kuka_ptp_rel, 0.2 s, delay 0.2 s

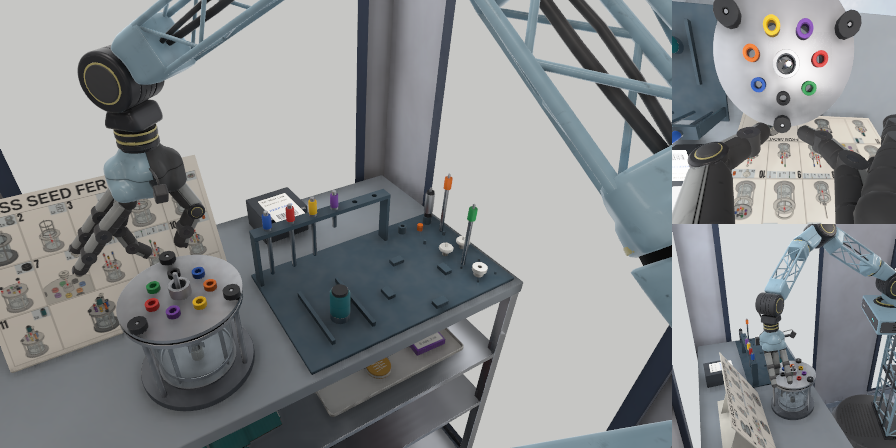R joints -11 54 45 84 -39 58 -46, 658 483 221, -2 4 -100, -35 94 4, 36, tips 0 -31 176, 30 124 157, 0 28 178, -30 124 157. Torso joints 647. Camera 2 285 690, 81 -12 -58, -16 -99 -1

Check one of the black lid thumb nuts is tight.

PTP_REL {A1 -0.10, A2 0.14, A3 -0.13, A4 0.03, A5 -0.08, A6 -0.18, A7 0.08}
